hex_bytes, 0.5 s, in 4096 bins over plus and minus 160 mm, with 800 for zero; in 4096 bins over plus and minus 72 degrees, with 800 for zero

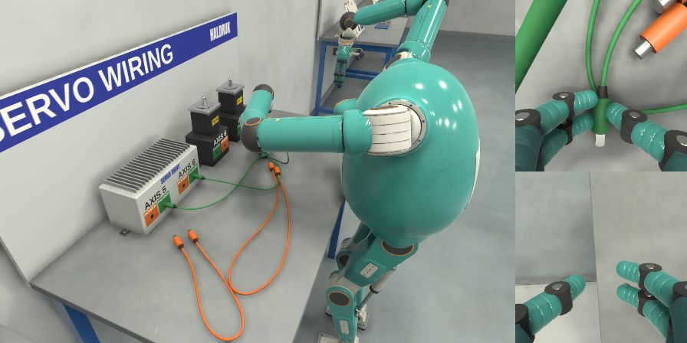R 355 503 1425, -1 100 0, -40 -1 -92, 27, tips 0 -22 145, 12 21 147, -12 21 147. L 20 675 1108, 1 100 1, -61 1 -80, 8, tips 0 13 144, 12 -11 145, -12 -14 146. Base. Camera 699, 0 57 82, 100 0 0

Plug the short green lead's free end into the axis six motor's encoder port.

800800800800800800CA480080080080080080080080080077480C7F1800800800CD58008F584680073382E800726836800800800
